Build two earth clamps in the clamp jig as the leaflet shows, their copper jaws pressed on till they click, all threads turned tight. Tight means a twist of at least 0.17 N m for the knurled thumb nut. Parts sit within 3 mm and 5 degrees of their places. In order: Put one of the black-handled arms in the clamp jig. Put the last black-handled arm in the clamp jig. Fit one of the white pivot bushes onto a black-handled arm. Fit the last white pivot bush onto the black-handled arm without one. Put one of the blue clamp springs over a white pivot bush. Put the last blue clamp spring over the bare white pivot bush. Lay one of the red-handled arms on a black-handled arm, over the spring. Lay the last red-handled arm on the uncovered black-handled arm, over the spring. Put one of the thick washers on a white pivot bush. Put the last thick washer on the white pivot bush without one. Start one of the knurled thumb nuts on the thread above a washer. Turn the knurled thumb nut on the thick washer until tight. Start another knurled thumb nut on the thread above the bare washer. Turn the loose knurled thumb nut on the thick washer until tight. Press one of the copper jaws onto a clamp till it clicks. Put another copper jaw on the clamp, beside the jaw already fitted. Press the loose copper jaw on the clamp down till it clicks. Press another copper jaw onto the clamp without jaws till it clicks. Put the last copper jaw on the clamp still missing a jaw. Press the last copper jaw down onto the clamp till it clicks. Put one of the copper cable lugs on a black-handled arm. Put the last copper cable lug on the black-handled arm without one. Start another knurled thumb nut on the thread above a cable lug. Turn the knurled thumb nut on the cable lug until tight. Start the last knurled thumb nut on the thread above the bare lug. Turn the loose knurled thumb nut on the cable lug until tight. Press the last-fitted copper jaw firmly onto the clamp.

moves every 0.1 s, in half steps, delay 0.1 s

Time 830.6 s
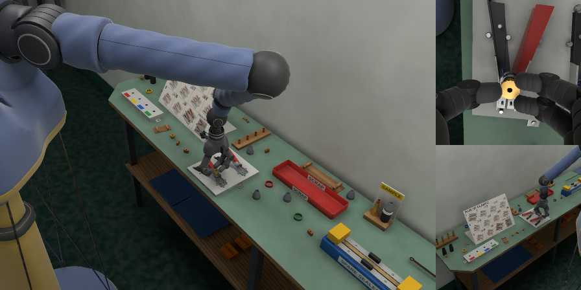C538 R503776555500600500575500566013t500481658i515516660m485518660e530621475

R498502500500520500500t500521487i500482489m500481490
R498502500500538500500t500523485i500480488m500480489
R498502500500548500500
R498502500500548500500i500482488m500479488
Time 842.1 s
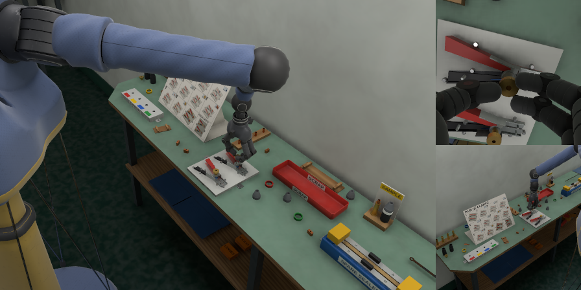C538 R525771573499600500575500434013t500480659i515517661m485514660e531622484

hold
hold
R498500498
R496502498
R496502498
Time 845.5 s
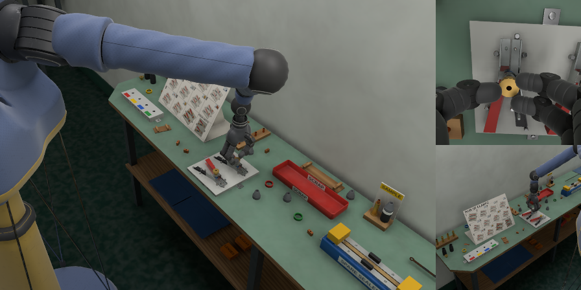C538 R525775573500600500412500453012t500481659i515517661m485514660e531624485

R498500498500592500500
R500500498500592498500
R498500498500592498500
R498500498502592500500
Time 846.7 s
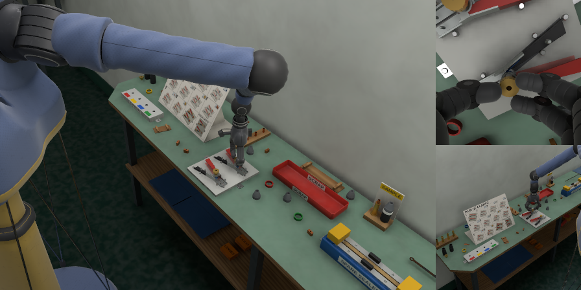C538 R526775572500600500498500600012t500481659i515517661m485514660e531624485

R496500498500592498500
R496500498500592498500
R496500498502592500500
R496500498502592500500
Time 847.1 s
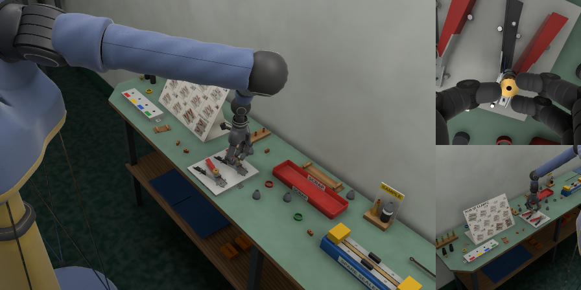C538 R525775572500600500570500571012t500481659i515517661m485514660e531625484

R496500498500584500500e502498508
R496500500500570500500
R496498500500558500500t500503498i500496498m500499499
Rt500500501i500499500m500499500
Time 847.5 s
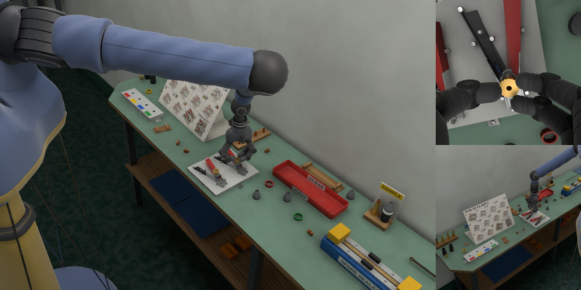C538 R525775572500600500597500526013t500481659i515517661m485514660e531624485

Rt500498500i500501500m500502500
Rt500497500i500503500m500503500
R498498498500486500500t500496500i500504500m500504500
R498498498500464500500t500499500i500503500m500505500
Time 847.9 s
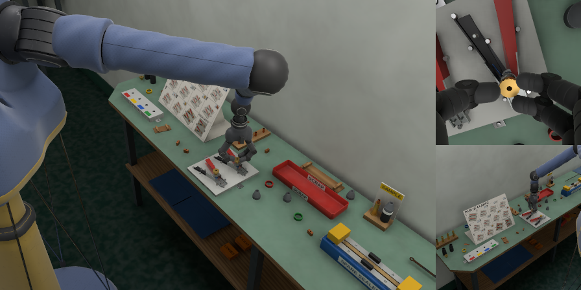C538 R525776572500600500596500529018t500478659i515519661m485516660e531624485

R498496498500440500500i500501500
R498496500500420500500
R498496500500410500500
R498496498500406500500
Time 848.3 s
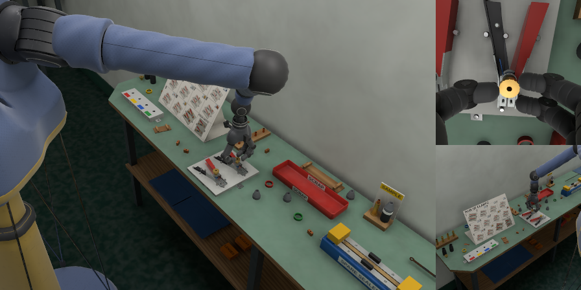C538 R525776572500600500565500576020t500478659i515521661m485520660e531624485

R500496498500406500500
R500498498500406500500
R498498500500406500500
R498496500500406500500
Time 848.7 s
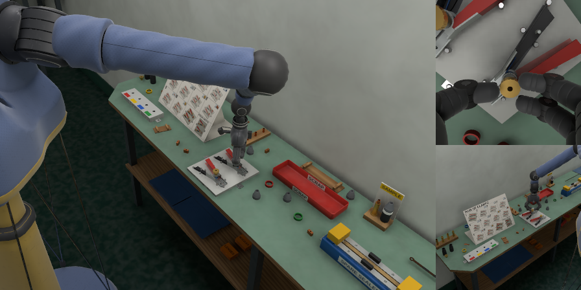C538 R525776572500600500498500600020t500478659i515521661m485520660e531624485

R498496500500406500500
R498496500500406500500
R498496500500406500500
R498496498500406500500
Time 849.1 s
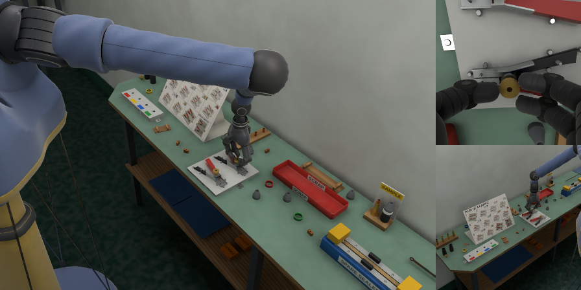C538 R526776572500600500439500579020t500478659i515521661m485520660e531624485

R498496498500406500500
R498496500500404500500
R498498500500406500500
R498498500500406500500e500498508
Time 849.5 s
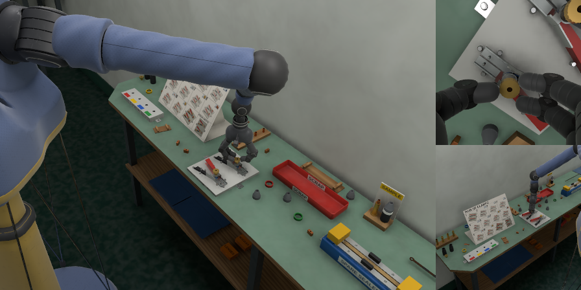C538 R526776572500600500400500510020t500478659i515521661m485520660e531625485

R498496500500406500500
R498496500502406500500
R496498498500406500500
R496496498500406498500
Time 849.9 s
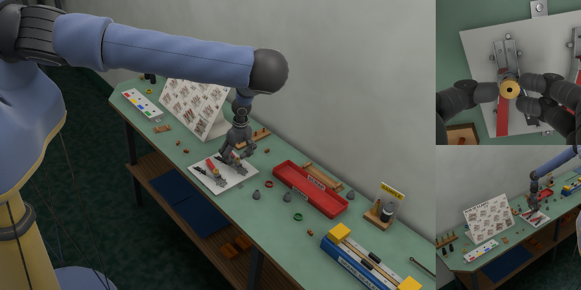C538 R526776573500600500419500441020t500478659i515521661m485520660e531624485

R496496500500406500500
R498496498500406500500
R498498498500406500500
R496498498500406500500
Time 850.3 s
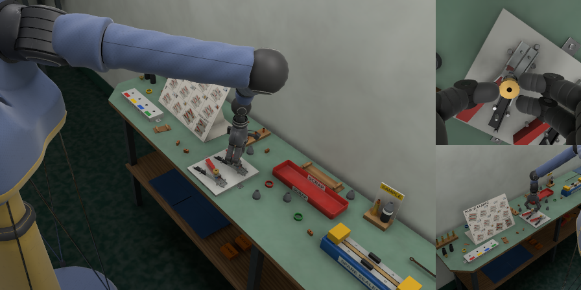C538 R525776573500600500479500402020t500478659i515521661m485520660e531624485

R496496498500406500500
R496496498500406500500
R496496498500406500500
R496496498500406500500
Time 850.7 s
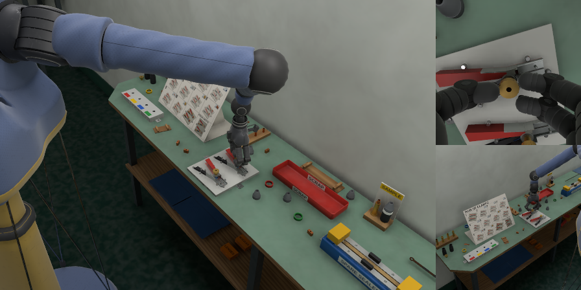C538 R525776573500600500541500409020t500478659i515521661m485520660e531624485

R498496498500406500500e502494508
R498498498500404500500t500502500i500498499m500499500
R498494500500404500500t500506500i500494499m500495500
R496494498500422500500
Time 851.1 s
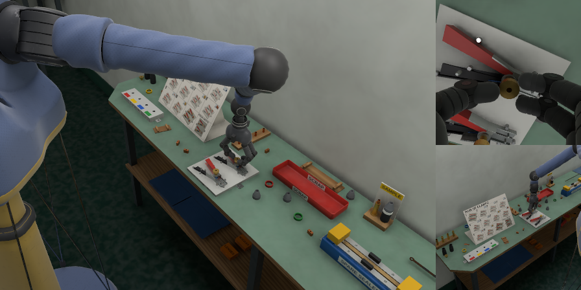C538 R525776573500600500593500464017t500480659i515519660m485519660e531623486

R496498496500454500500t500499500i500495500m500495500
R498498498500482500500t500498500i500495500m500500499
Ri500494499
Ri500494500
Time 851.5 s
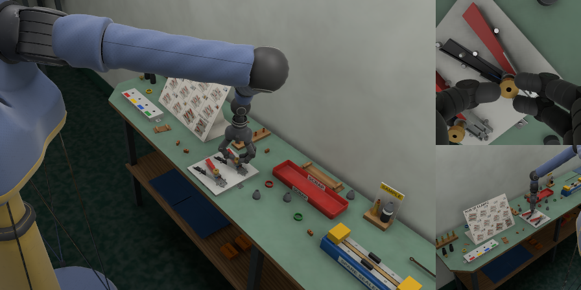C538 R525776573500600500599500484014t500480659i515515661m485517660e531623486

Ri500494499m500501500
Ri500494499
Rt500501499i500496498
R496498498500514500500t500504498m500498499
R496498498500538500500i500496497
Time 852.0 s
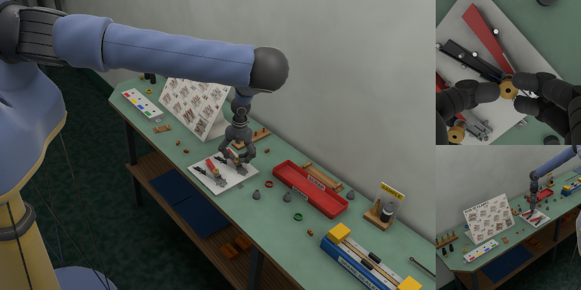C538 R525776573500600500598500480013t500480658i515513661m485518660e531623486

R496498498500562500500
R498498498500580500500t500504499m500497499
R498498498500592500500i500495497
R498498498500596500500t500505498
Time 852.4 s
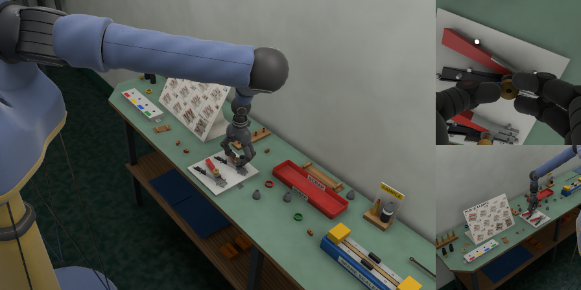C538 R525776573499600500571500430013t500481658i515513661m485518660e531623486

R498498498500596498500
R498498498500594498500t500505498i500493497m500495498
R498498498502594500500
R498498496502594500500
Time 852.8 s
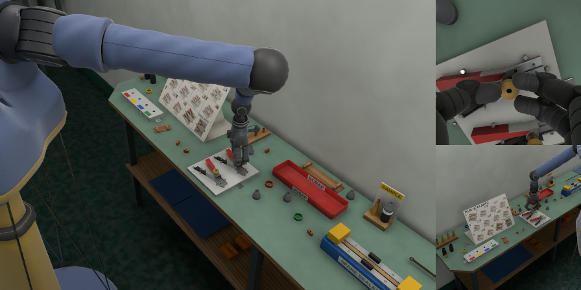C538 R525776573500600500515500401013t500481658i515513661m485518660e531624486

R498498496500594500500
R498498498500594500500t500506497i500493496
R498498498500594498500
R498498498500596498500
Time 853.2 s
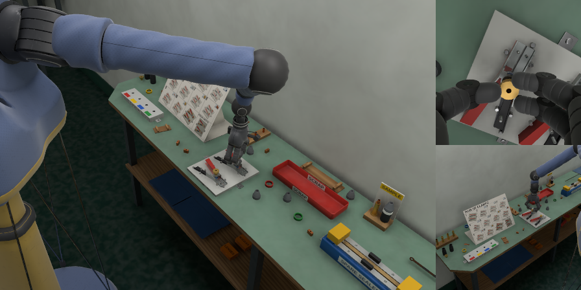C538 R526776572500600500438500422013t500480658i515513662m485518660e531624484

R498498498500596500500
R498498496500594500500
R498498498500594500500e500502506
R498498498500594500500
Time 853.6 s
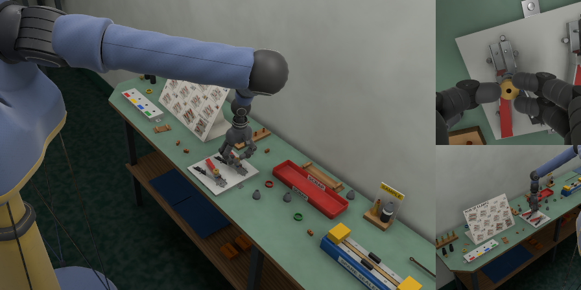C538 R525776572500600500401500483013t500480658i515513661m485518660e531624485

R498498498500594500500
R496498496500596500500
R496498498500596500500
R496498498500594500500
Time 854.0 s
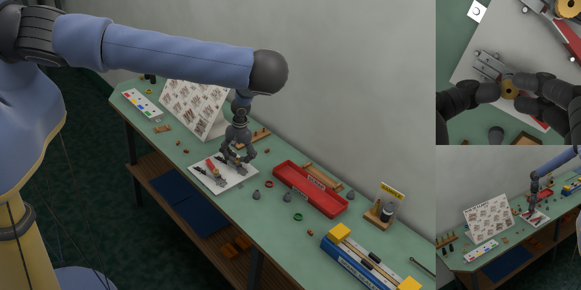C538 R525776572500600500415500553013t500480658i515513661m485518660e531624484

R496498498500594498500
R496498498500594498500
R496498498500594500500
R498498498500594500500e500502506
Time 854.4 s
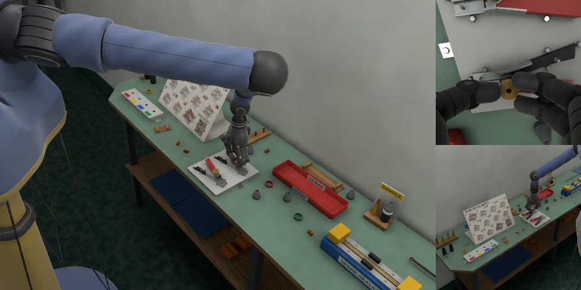C538 R525776572501600500464501593013t500480658i515513661m485518660e531625484

R498498498500596500500
R496498498502596500500
R496498498502594500500
R498498498500594500500
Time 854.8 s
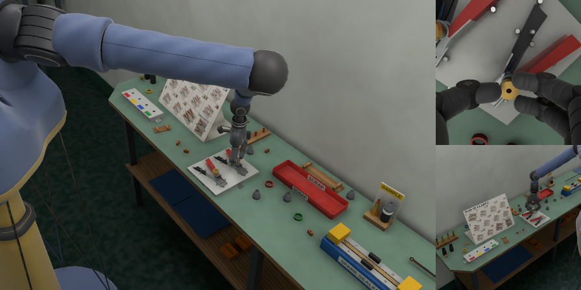C538 R525776572500600500543500590013t500481658i515513661m485518660e531625484

R498500498500596500500
R498500498500594500500
R498498498500582500500
R498498498500566500500i500494497
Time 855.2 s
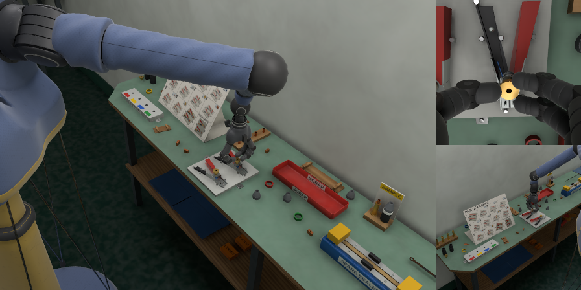C538 R525776573500600500588500548013t500481658i515513661m485518660e531625485

R496498498500540500500t500502499i500497499m500498499
Rt500499500i500501500m500501500
Rt500498500i500502500m500502500
Rt500496500i500503500m500503500
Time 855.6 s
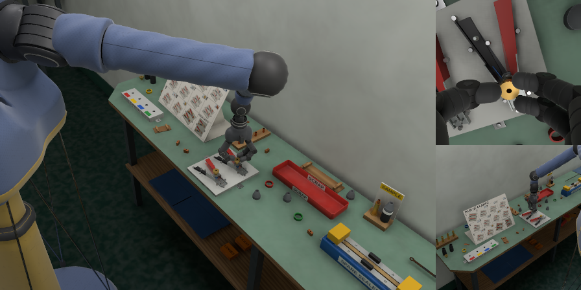C538 R525776573500600500597500525014t500480658i515514661m485519660e531625484

R498498496500482500500t500498500i500503500m500503500
R498498496500458500500i500503500m500501500e500500506
R498498496500436500500m500499500
R498496498500418500500m500499500
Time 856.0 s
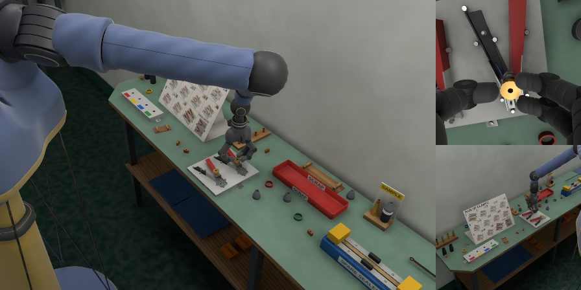C538 R525776572500600500586501552019t500478658i515517661m485521660e531625485

R498496498500408500500i500504500
R498496498500406500500
R498496498500404500500i500503499
R500496498500406500500i500501499
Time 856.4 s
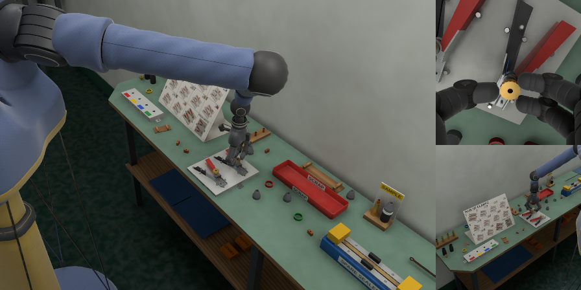C538 R525776572500600499539501592020t500478658i515520661m485520660e531625485

R500498498500406500500i500500499
R498498498500406500500
R498496500500406500500
R500496500500406500500e502494506
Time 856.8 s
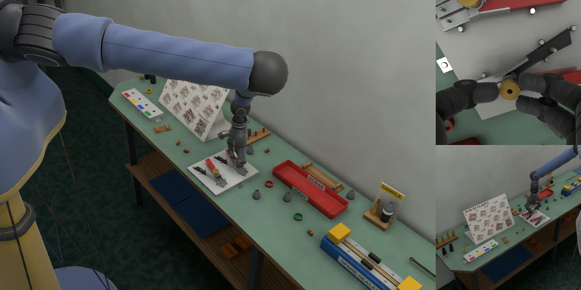C538 R525776572500600500459500591020t500478658i515520660m485520660e531625484

R500496500500406500500
R500494500500394500500
R498496498500398500500
R498498498500406500500
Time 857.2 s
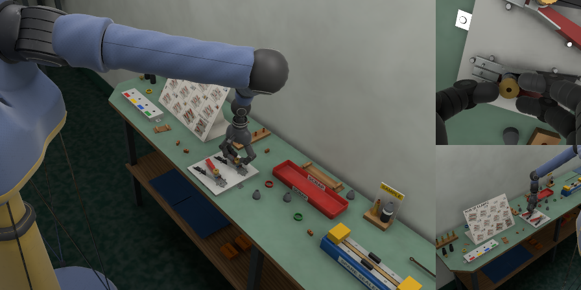C538 R525776572500600500413500549020t500478658i515520660m485520660e531624485

R498496500500406500500
R498496500500404500500
R498496500500404500500
R498496500500406500500
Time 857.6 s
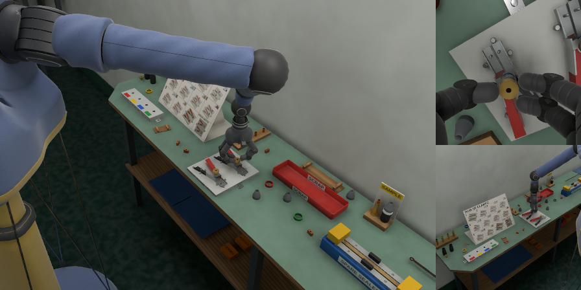C538 R525776572500600500402500478020t500478658i515520660m485520660e531624485

R496496500500408500500
R496498500500406500500
R496498500500406500500
R498496498500406500500
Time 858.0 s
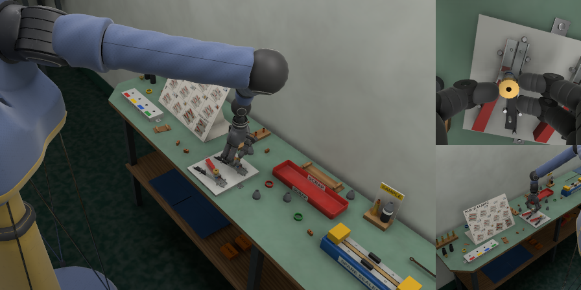C538 R525776573500600500449500414020t500478658i515520660m485520660e531624485

R498496498502406500500
R496496498502406500500
R496496498500406500500
R496498498500406500500e500500510
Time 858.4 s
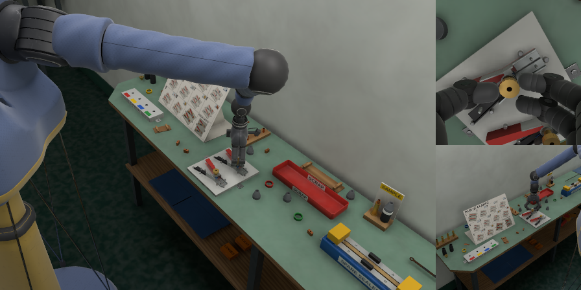C538 R525776573499600500510500400020t500478658i515520660m485520660e531624485

R496498498500406500500
R498496500500406500500
R496496498500406500500
R496496498500406500500t500502500i500497500m500498500
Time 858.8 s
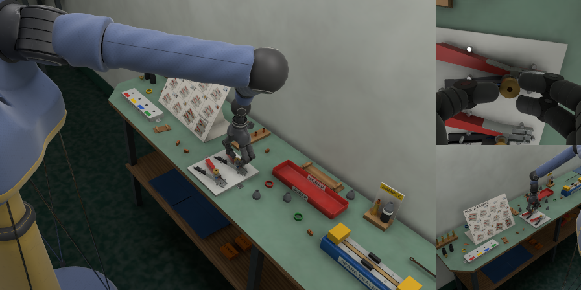C538 R525776572499600500580500439020t500478658i515520660m485520660e531624486

R498496496500420500500t500505500i500495500m500495500
R498496498500438500500i500495500
R498496498500462500500t500504500i500499500m500495500
R498498498500486500500t500498500i500500499m500499500
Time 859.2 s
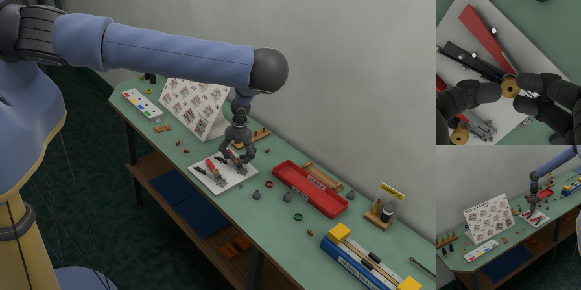C538 R525776572499600499598500481014t500481659i515518661m485516660e531624486

Rt500501499i500497498m500499499
Rt500503498i500495498m500497498
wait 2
R496496500500524500500t500504498i500495498m500497498
R496496500500550500500t500505498
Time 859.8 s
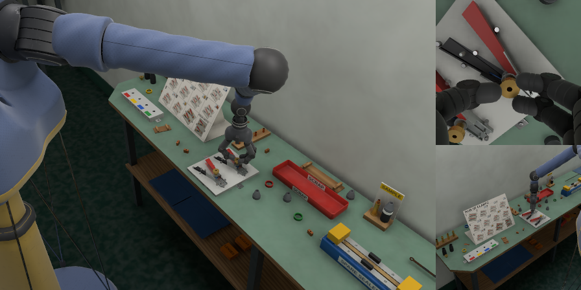C538 R525776572499600499598501482013t500481658i515517660m485516660e531624486

R498498500500570498500m500496498
R498498500500586498500
R498498500502594500500
R498498500502596500500
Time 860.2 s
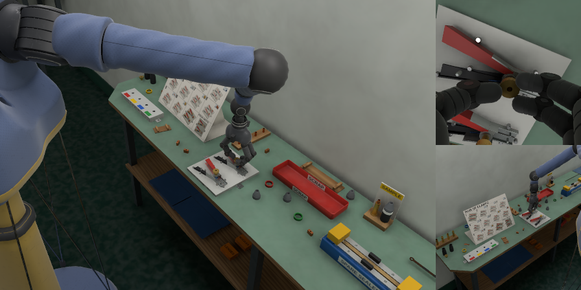C538 R525776573500600500578500438013t500481658i515518660m485516660e531624486

R498498500500594500500e502498508
R498498500500594500500
R500496500500608500500
R500498500500608500500
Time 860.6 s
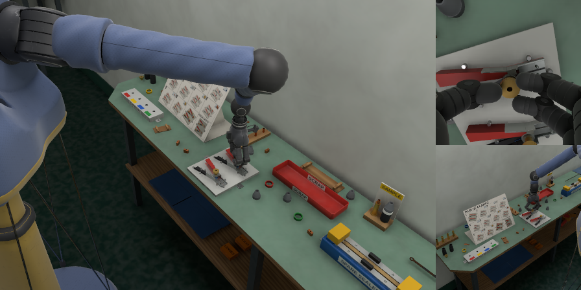C538 R525776573499600501511501401013t500481658i515518660m485516660e531624486

R500498500500598500500
R500498498500594500500
R498498498500596500500
R500498498500596500500
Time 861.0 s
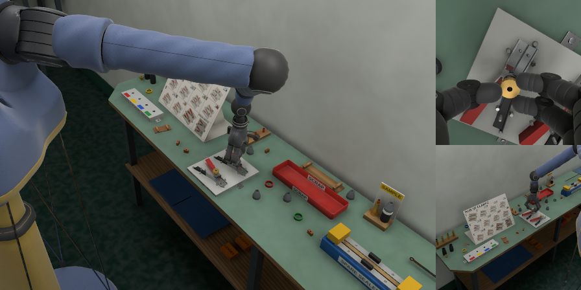C538 R525776573500600501439500421013t500481658i515518660m485516660e531624485

R500498498500594500500
R500498498500594498500
R500498498500596498500
R498498496500596500500
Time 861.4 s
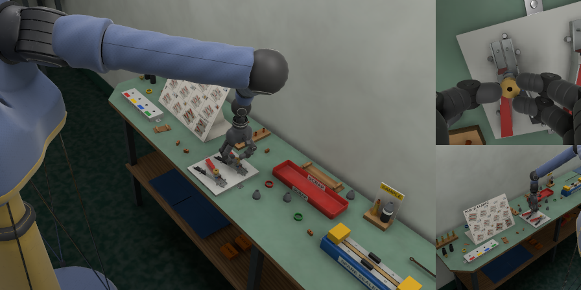C538 R526776573501600500402501482013t500481658i515518660m485516660e531624485

R498498496500594500500
R498498496500594500500
R498498496500594500500
R498498498500594500500
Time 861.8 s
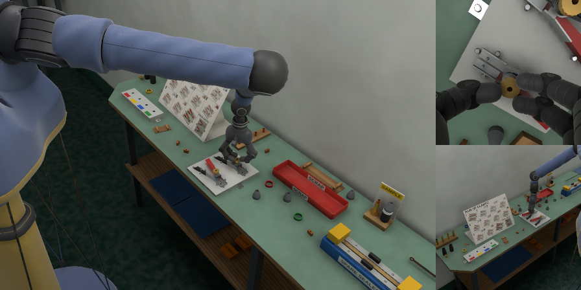C538 R526776572500600500410500544013t500481658i515518660m485516660e531625485

R498498498500596500500
R498498498502596500500e500498504
R496498498502594498500
R496498498500594500500
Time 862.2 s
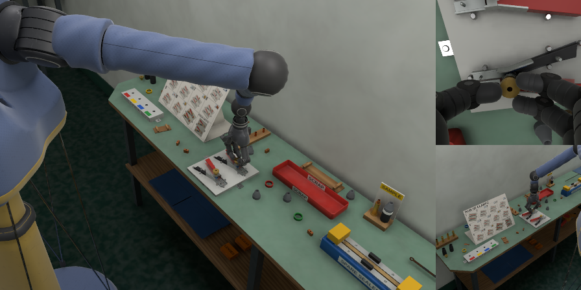C538 R526776572500600500471500596013t500481658i515518661m485516660e531624485

R496498498500596500500
R496498498500596500500
R496498498500594500500
R496498498500594500500
